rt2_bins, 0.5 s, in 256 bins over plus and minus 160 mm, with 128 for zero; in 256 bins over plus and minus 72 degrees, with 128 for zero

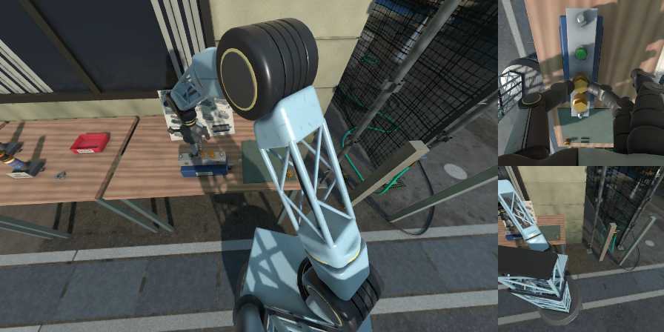R 482 588 987, -1 0 -100, 97 25 -1, 21, tips 0 -24 175, 30 96 176, 0 20 177, -30 95 176. Base. Camera 10 220 1626, 56 13 -82, 23 -97 0

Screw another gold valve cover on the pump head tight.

0 129 127 128 128 127 37 245 128 128 128 128 128 128 128 128 128 128 128 128 128 128 128
